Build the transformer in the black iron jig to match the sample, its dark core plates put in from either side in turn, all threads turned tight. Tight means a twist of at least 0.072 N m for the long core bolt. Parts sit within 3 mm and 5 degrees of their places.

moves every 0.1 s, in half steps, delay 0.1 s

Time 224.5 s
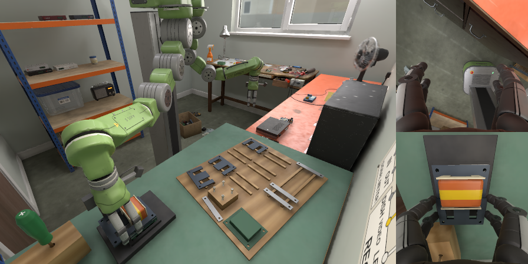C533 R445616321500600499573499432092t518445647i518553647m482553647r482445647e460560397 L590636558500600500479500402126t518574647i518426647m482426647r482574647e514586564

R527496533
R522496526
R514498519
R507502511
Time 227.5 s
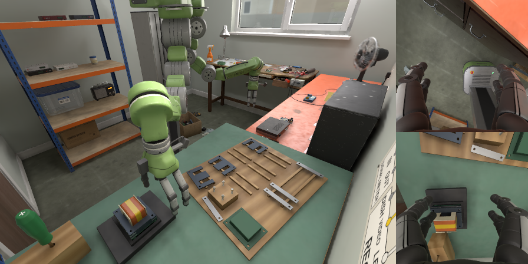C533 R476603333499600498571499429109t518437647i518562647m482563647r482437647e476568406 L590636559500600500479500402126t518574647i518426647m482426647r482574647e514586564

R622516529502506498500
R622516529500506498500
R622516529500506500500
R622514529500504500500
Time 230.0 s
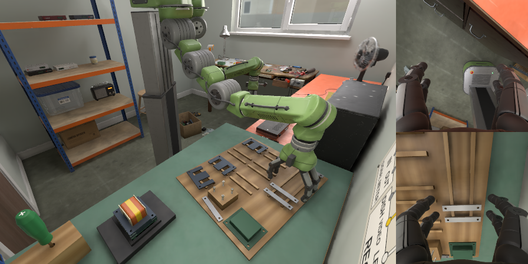C533 R569620353500600500559500419101t518440647i518557647m482559648r482444647e520565413 L590636558500600500479500402126t518574647i518426647m482426647r482574647e513586564

R498516504
R498532504500500498500i500501500r500498500
R498532504
R498522502
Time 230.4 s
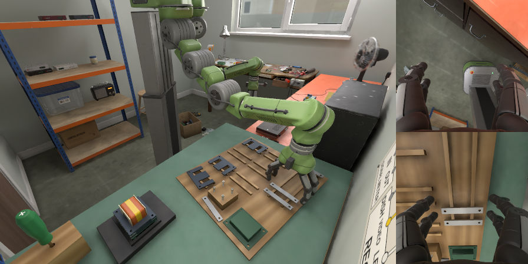C533 R568624353500600500559500420104t518440646i518560647m482560647r482441646e520566413 L590636558500600500479500402126t518574647i518426647m482426647r482574647e513586564

R498510502
hold
R498498504
hold
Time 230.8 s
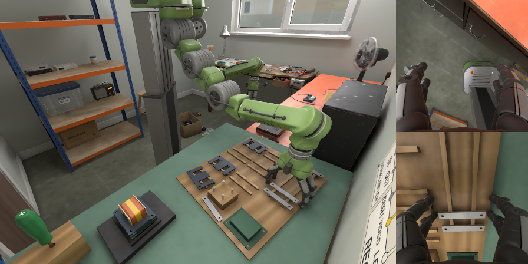C533 R568627353500600500559500419104t518440646i518560647m482560647r482440647e520567413 L590636558500600500479500402126t518574647i518426647m482426647r482574647e513586564

Rt500504500i500497500m500498500r500503500
Rt500506500i500495500m500496500r500505500
Ri500495500r500505500
Ri500495500m500496500r500505500
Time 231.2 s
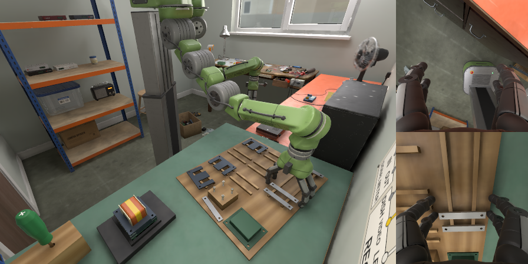C533 R568627353501600500559500419096t518444646i518557647m482557647r482443647e519567414 L590636558500600500479500402126t518574647i518426647m482426647r482574647e513586564

Rt500501500i500495500m500496500r500505500
Rt500502500m500496500
Rt500503500m500501500r500500501
Rt500500501i500498500m500498500r500503500
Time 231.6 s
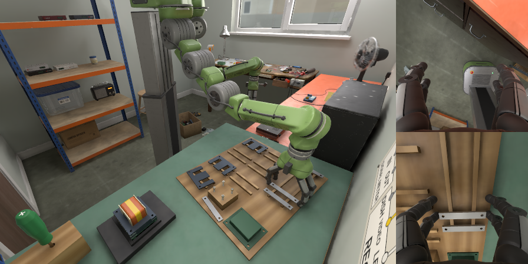C533 R568627353501600500559500419089t518447646i518551647m482555647r482446646e519567414 L590636558500600500479500402126t518574647i518426647m482426647r482574647e513586564

Rt500502501i500492501m500492501r500509501
Rt500504501i500491501m500490501r500511501
Rt500504500i500493500
hold
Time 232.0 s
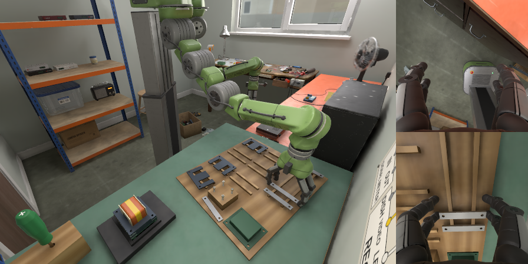C533 R568627353501600500559500419079t518450647i518545647m482555647r482447647e519567414 L590636558500600500479500402126t518574647i518426647m482426647r482574647e513586564

Rr500510500
Rt500498500i500508500m500496500r500502500
R498492502m500495500
R498472502i500509500m500494500
R490448501i500504500m500493500r500504500
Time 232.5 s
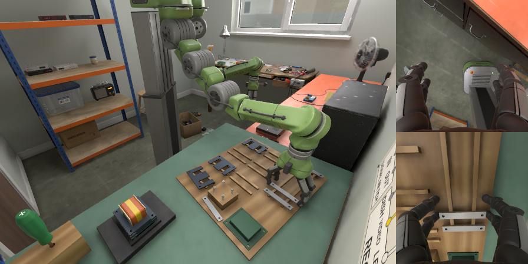C533 R568627353501600500559500419082t518450647i518548647m482555647r482446647e519567413 L590636558500600500479500402126t518574647i518426647m482426647r482574647e513586564

R460432496500498500500i500501500r500505500
R426432491500496500500m500493500r500506500
R397456489500494500500m500493500r500507500
R377482485502494502500m500492500r500508500
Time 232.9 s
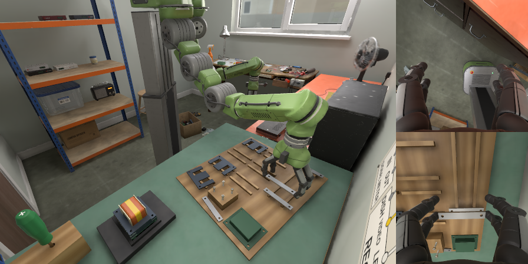C533 R561614352501600499560499420086t518449647i518552647m482553646r482445646e515569413 L590636558500600500479500402126t518574647i518426647m482426647r482574647e513586564

R369496482502494502500r500509500
R369498482502496502500m500492500
R371500482502496502500m500491500r500510500
R369498482500494502500
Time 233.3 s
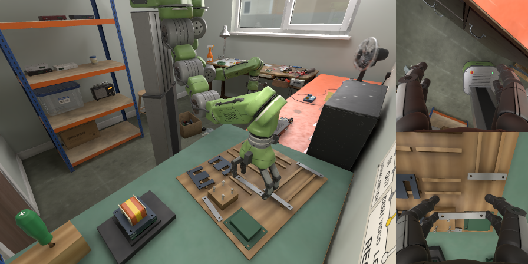C533 R534612348501600500564499423086t518449647i518552647m482554646r482446646e502576414 L589636558500600500479500402126t518574647i518426647m482426647r482574647e513586564

R369498484500494502500m500490501r500511501
R369498484502494502500r500511501
R369498482502494502500m500489501r500512501
R371498482500494502500m500488501
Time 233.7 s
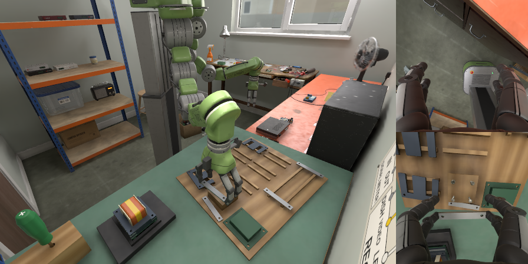C533 R506612344501600500567499426086t518449647i518552647m482554646r482446646e489578414 L590636559500600500479500402126t518574647i518426647m482426647r482574647e514586564

R373498483500494502500r500512501
R373498485500496502500m500487501r500513501
R377498485500496502500m500486500
R387498486500496502500r500514500
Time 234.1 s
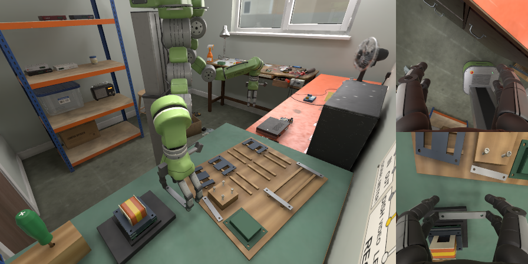C533 R479613340501600500570500429086t518449647i518552647m482554646r482446646e477577412 L590636558500600500479500402126t518574647i518426647m482426647r482574647e514586564

R417508490500496502500m500485500
R450518496r500515500
R478514500m500485500
Rm500484500r500516500
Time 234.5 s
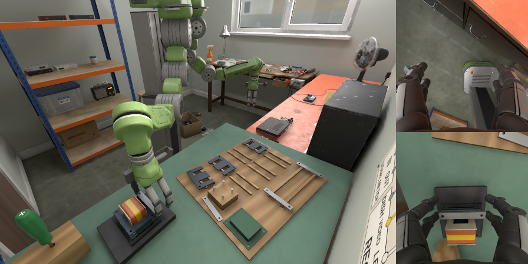C533 R460615337500600501572500430086t518449647i518552647m482553646r482446646e469576410 L589636558500600500479500402126t518574647i518426647m482426647r482574647e514586564

hold
R500496502498500500500m500483500r500517500
hold
Rm500482500r500518500
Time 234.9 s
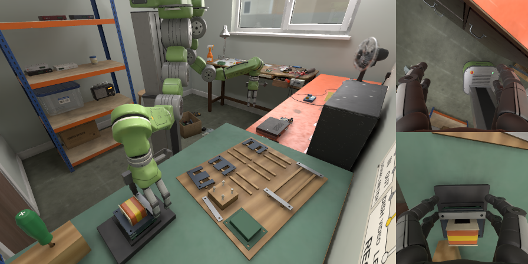C533 R460615337500600500572500430086t518449647i518552647m482553646r482447646e469576410 L590636559500600500479500402126t518574647i518426647m482426647r482574647e514586564

R498500502
R496508500r500519500
R494512497m500481500
R494508497
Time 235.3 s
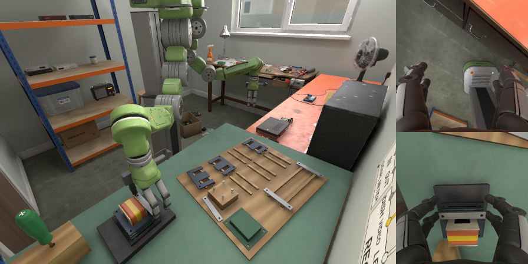C533 R459616337500600500572500430086t518449647i518552647m482553646r482447646e469577410 L590636558500600500479500402126t518574647i518426647m482426647r482574647e514586564

R496502500m500480500r500520500
hold
Rm500479500r500521500
Rt500495500i500504500m500483501r500517501
Rt500490499i500509499m500490502r500510502
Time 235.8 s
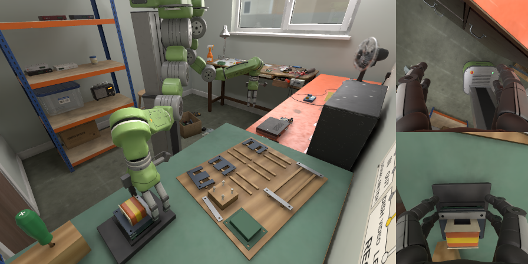C533 R459617336500600500572500430086t518449647i518552647m482553646r482447646e468577410 L590636559500600500479500402126t518574647i518426647m482426647r482574647e514586564

Rt500489500i500511500m500494503r500507503
Rt500493500m500495503r500505503
Rt500497500m500497502r500504502
Rm500498501r500502501
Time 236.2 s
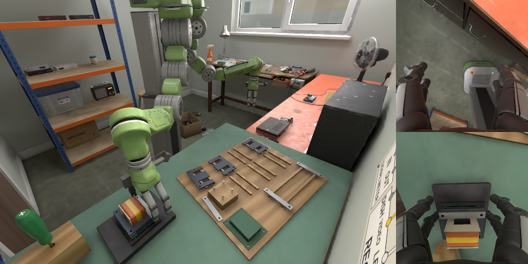C533 R459617336500600500572500430108t518438647i518562647m482554648r482446648e468577410 L590636559500600500479500402126t518574647i518426647m482426647r482574647e514586564

Rm500499500r500501500
Rm500501500r500499500
R500494504m500503499r500498500
R501474506m500504499r500497500
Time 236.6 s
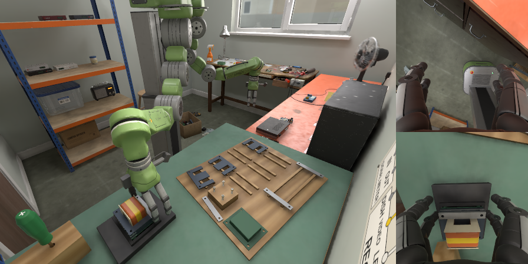C533 R459618336500600500572500430110t518437647i518563647m482555649r482445649e468577410 L590636558500600500479500402126t518574647i518426647m482426647r482574647e514586564

R511454513m500506499r500494499
R543466540500504500500m500505499r500494498
R576492567500508500500m500504499
R595506583502508500500
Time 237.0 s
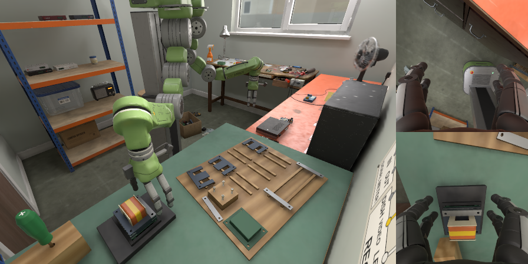C533 R463612340500600499571500430110t518437647i518563647m482561648r482439648e470576413 L589636558500600500479500402126t518574647i518426647m482426647r482574647e514586564

R601506587502508500500
R603508588502508500500
R601510585502508498500
R599512585502508498500
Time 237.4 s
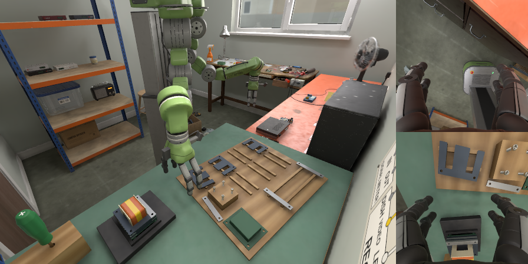C533 R484613358499600499567500425110t518437647i518563647m482563647r482437647e479579430 L590636559500600500479500402126t518574647i518426647m482426647r482574647e514586564

R599510585502510498500
R597510583502510498500
R589512578502508498500
R565518558
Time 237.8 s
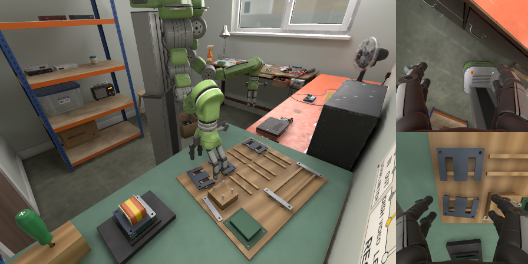C533 R506615375499600499561500421110t518437647i518563647m482563647r482437647e484581444 L590636558500600500479500402126t518574647i518426647m482426647r482574647e514586564

R537524535502502498500
R517518516
hold
hold
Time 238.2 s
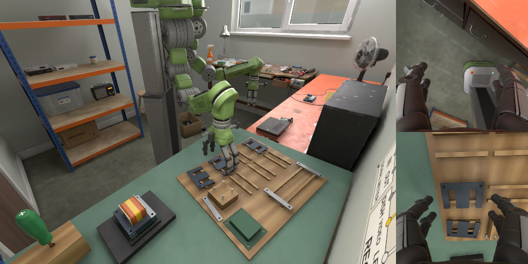C533 R516619384500600500559500420110t518437647i518563647m482563647r482437647e485585449 L590636559500600500479500402126t518574647i518426647m482426647r482574647e514586564

hold
Rt500504500i500498500m500499500r500502500
Ri500496500m500496500r500504500
hold
Rt500502501i500497501r500503501
Rt500506501i500492501m500493501r500508501
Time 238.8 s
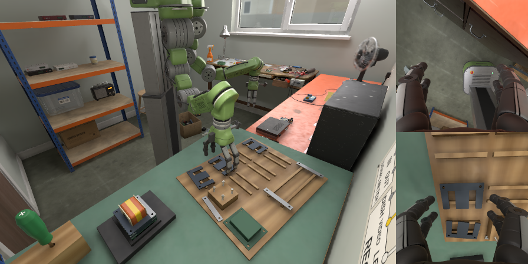C533 R516619384500600500559500420103t518441647i518560647m482560647r482440647e485585449 L590636559500600500479500402126t518574647i518426647m482426647r482574647e514586564

Rt500498500i500500499m500500499r500501500
Rt500501500i500495500m500495500r500505500
Rt500497499i500503499m500503499r500496499
R498502502t500499499
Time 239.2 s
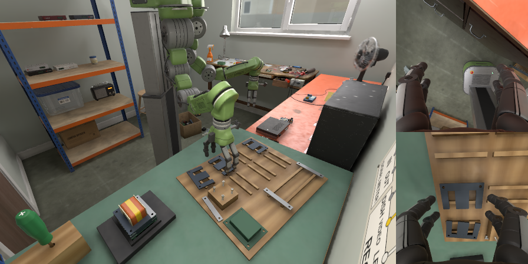C533 R516620384500600500559500420097t518442647i518556647m482556647r482445647e485585449 L590636559500600500479500402126t518574647i518426647m482426647r482574647e514586564

R500518504
R500532504e497518510
R500534504e497512512
R500524502498502500500
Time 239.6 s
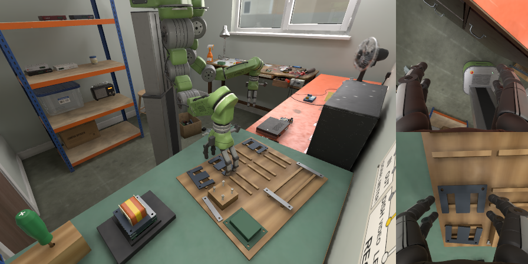C533 R516625384500600500559500420101t518441646i518558647m482559646r482441647e484587450 L590636559500600500479500402126t518574647i518426647m482426647r482574647e514586564

R500512502
hold
hold
Rt500505500i500497500m500497500r500503500
Rt500507500i500495500m500494500r500505500
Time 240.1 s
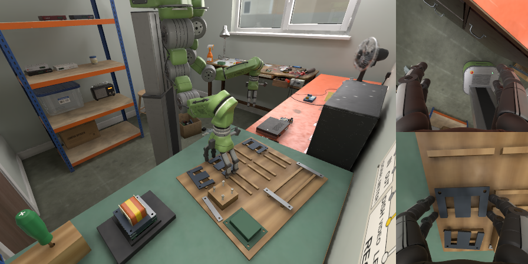C533 R516627384500600500559500419100t518442646i518558647m482558646r482442647e484588451 L590636559500600500479500402126t518574647i518426647m482426647r482574647e514586564

Ri500495500r500505500
Ri500495500m500495500r500505500
Rt500501501i500495501m500495501r500504501
Rt500505501i500489501m500489501r500510501
Rt500507501i500487501m500486501r500512501
Rm500487501
R496496500m500488501
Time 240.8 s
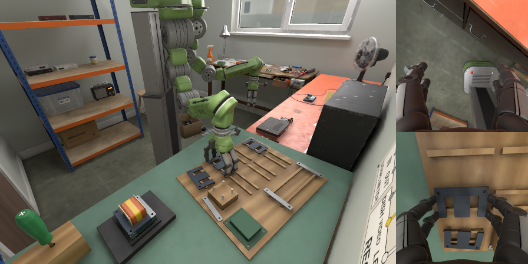C533 R516627384500600500559500419092t518446647i518554647m482554647r482446647e484588451 L590636559500600500479500402126t518574647i518426647m482426647r482574647e514586564

R490478495500498500500
R479462486
R451462461500496500500t500508500r500513500
R419472436500494500500
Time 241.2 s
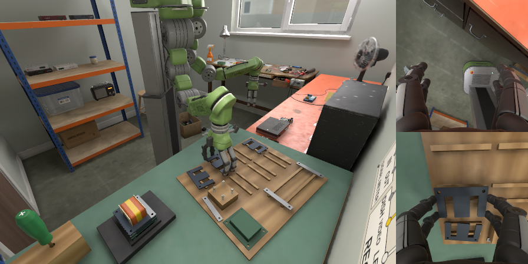C533 R511621380500600500560500420091t518446647i518553647m482553647r482446647e484584448 L590636559500600500479500402126t518574647i518426647m482426647r482574647e514586564

R405478421500492500500
R401482417500490500500
R399482417500490500500
R399480419498492500500
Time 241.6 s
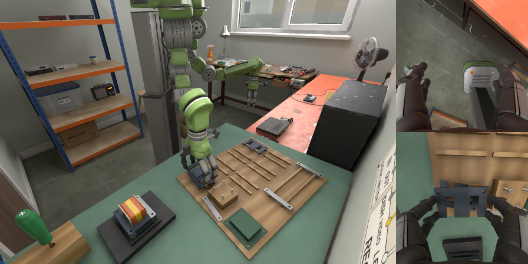C533 R493618365500600501565500424091t518446647i518553647m482554647r482446647e481580439 L590636559500600500479500402126t518574647i518426647m482426647r482574647e514586564

R399478419498492502500
R401480421498492502500
R405480423498492502500
R412482428498492500500
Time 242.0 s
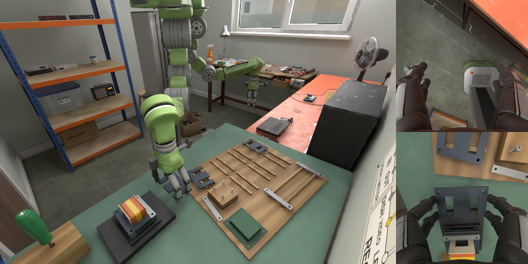C533 R471615347500600501569501428091t518446647i518553647m482554647r482446647e475574423 L590636558500600500479500402126t518574647i518426647m482426647r482574647e514586564

R435496446496494500500
R461508468
R481508488
hold
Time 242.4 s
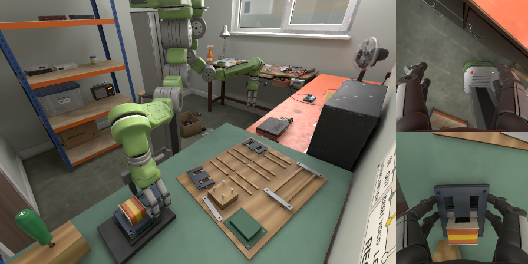C533 R459615337500600501572500430091t518446647i518553647m482554647r482446647e469569412 L589636558500600500479500402126t518574647i518426647m482426647r482574647e514586564

hold
hold
R496498496
R491498489
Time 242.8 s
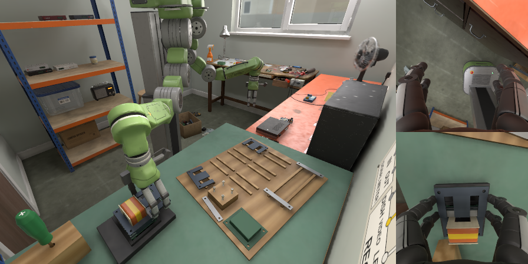C533 R459615337500600500572500430091t518446647i518553647m482554647r482446647e468569412 L590636559500600500479500402126t518574647i518426647m482426647r482574647e514586564

R482498482
R474496478500500500500
R468496473
R468496471
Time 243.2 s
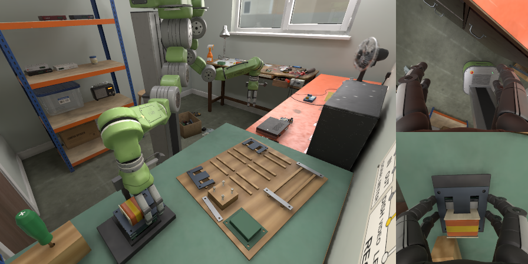C533 R455615332500600500572500430091t518446647i518553647m482554647r482446647e467567408 L590636558500600500479500402126t518574647i518426647m482426647r482574647e514586564

R474496478
R481496484
R491500493
R498502500
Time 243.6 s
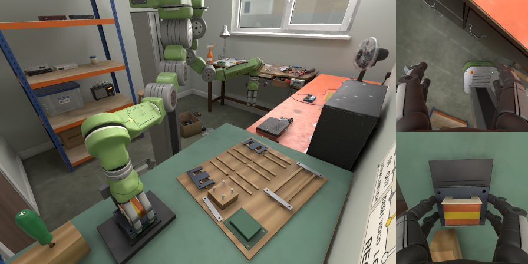C533 R450615327500600500572500430091t518446647i518553647m482554647r482446647e464563403 L590636558500600500479500402126t518574647i518426647m482426647r482574647e514586564

R500504504
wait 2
Rt500503500i500494500m500494500r500506500
Rt500499500i500500501m500500501r500500501
Ri500501500m500501500r500499500
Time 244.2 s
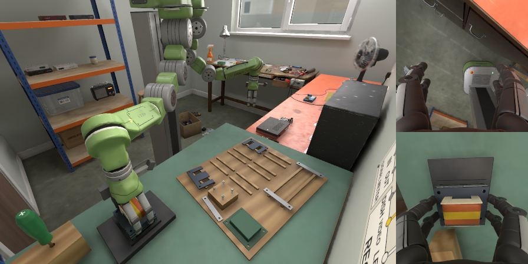C533 R450616327500600500572500430092t518445647i518554647m482554647r482446646e464563403 L590636558500600500479500402126t518574647i518426647m482426647r482574647e514586564

Rt500499500i500502500m500502500r500499500
Rt500498500i500502500m500502500r500498500
Rt500497500i500503500m500503500r500498500
Rt500493500i500507500m500507500r500493500
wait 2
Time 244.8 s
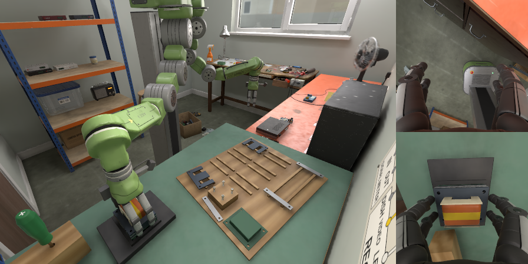C533 R450616327500600500572500430105t518439647i518560647m482560647r482440647e464563403 L590636558500600500479500402126t518574647i518426647m482426647r482574647e514586564

hold
hold
hold
R500484502
R500460502
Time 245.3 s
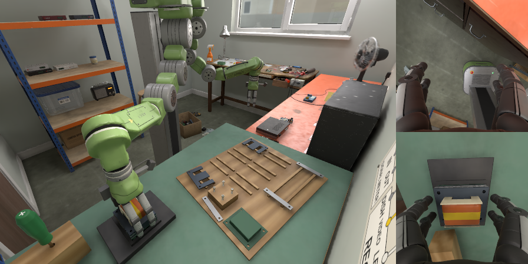C533 R450615327500600500572500430110t518437647i518562647m482563647r482437647e464563403 L590636558500600500479500402126t518574647i518426647m482426647r482574647e514586564

R521444510
R558444523500502500500
R591462532502504500500
R613488538502504500500
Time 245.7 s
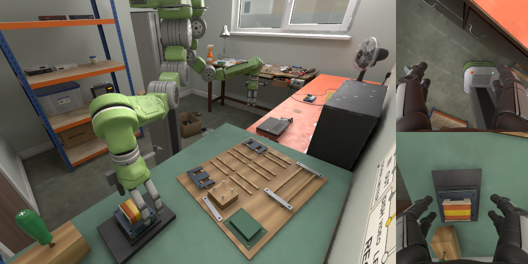C533 R461605331500600499571500429110t518437647i518562647m482563647r482437647e469562406 L589636559500600500479500402126t518574647i518426647m482426647r482574647e514586564

R621506541502504500500
R623512541
R623510541500504498500
R621510541500504498500
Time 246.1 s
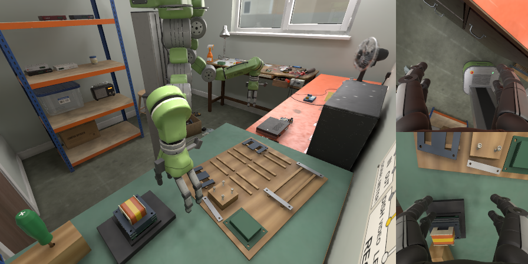C533 R484607338499600500569500428110t518437647i518562647m482563647r482437647e478566411 L590636558500600500479500402126t518574647i518426647m482426647r482574647e514586564

R621510543502504498500e550506527 Le500502500
R623510543502504498500e550502523
R621510541500504498500e550506521
R621510541500504498500
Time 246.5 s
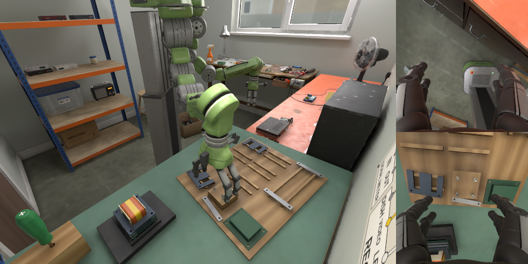C533 R511609346499600500567500426110t518437647i518562647m482563647r482437647e489569417 L590636558500600500479500402126t518574647i518426647m482426647r482574647e514586564

R621508541500504498500
R621508541500504500500
R621508541500504498500
R619508541500504498500
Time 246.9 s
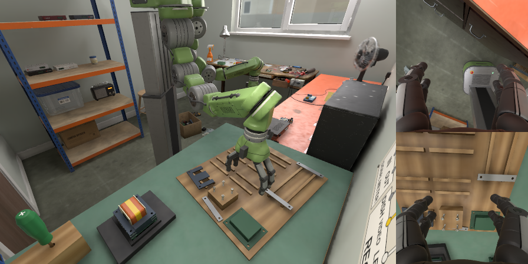C533 R541612356499600500564501423110t518437647i518562647m482563647r482437647e504570420 L590636558500600500479500402126t518574647i518426647m482426647r482574647e514587564

R619508541
R621508541498502498500
R621508541498504498500
R619508541498504498500
